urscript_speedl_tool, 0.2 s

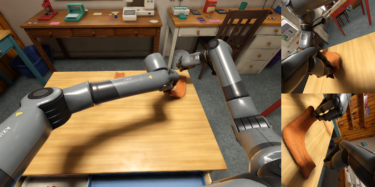R 240 481 612, -8 86 51, -99 -10 1, 0, tips 15 40 124, 24 49 124, 6 51 125, -13 40 65. L 145 482 458, -2 100 9, -81 4 -58, 0, tips 16 -38 125, 24 -52 125, 6 -48 125, -14 -43 56. Base. Head -12 49. Camera 678, 0 75 66, 100 0 0

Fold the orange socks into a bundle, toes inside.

speedl(in_tool([-0.002, 0.023, -0.004, 0.01, -0.01, -0.01]), a=5) # right
rq_move(255) # right
set_thumb([0.000, 0.000, 0.000]) # right
set_index([0.000, 0.005, -0.001]) # right
set_middle([0.000, 0.000, 0.000]) # right
set_ring([0.000, 0.000, 0.000]) # right
speedl(in_tool([-0.013, 0.019, -0.010, 0.00, 0.00, 0.00]), a=5) # left
rq_move(255) # left
set_thumb([0.000, 0.000, 0.000]) # left
set_index([0.000, 0.000, 0.000]) # left
set_middle([0.000, 0.000, 0.000]) # left
set_ring([0.000, 0.000, 0.000]) # left
set_base([0.000, 0.000, 0.00])
set_head([0.00, 0.00])
